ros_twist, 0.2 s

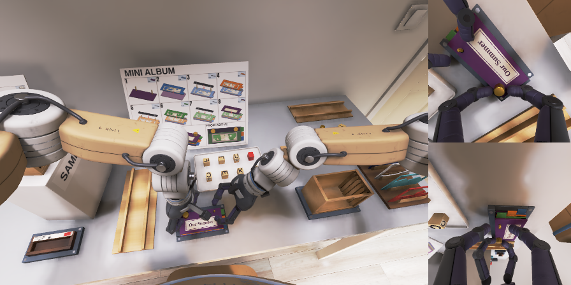R 305 -25 37, -7 58 -81, -99 -10 1, 32, tips 0 -24 146, 0 24 147. L 295 67 22, 0 0 -100, -83 55 0, 23, tips 0 20 130, 0 -19 130. Base. Camera 93 -6 603, 63 -3 -77, -5 -100 0

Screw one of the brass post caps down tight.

right_twist: {linear: {x: 0.000, y: 0.000, z: 0.000}, angular: {x: 0.00, y: 0.00, z: 0.00}}
right_gripper: {position: 0.038}
right_thumb: {thumb_x: 0.000, thumb_y: 0.000, thumb_z: 0.000}
right_index: {index_x: 0.000, index_y: 0.000, index_z: 0.000}
left_twist: {linear: {x: 0.000, y: 0.005, z: 0.000}, angular: {x: 0.02, y: 0.00, z: 0.08}}
left_gripper: {position: 0.023}
left_thumb: {thumb_x: 0.000, thumb_y: 0.000, thumb_z: 0.000}
left_index: {index_x: 0.000, index_y: 0.000, index_z: 0.000}
cmd_vel: {linear: {x: 0.000, y: 0.000}, angular: {z: 0.00}}
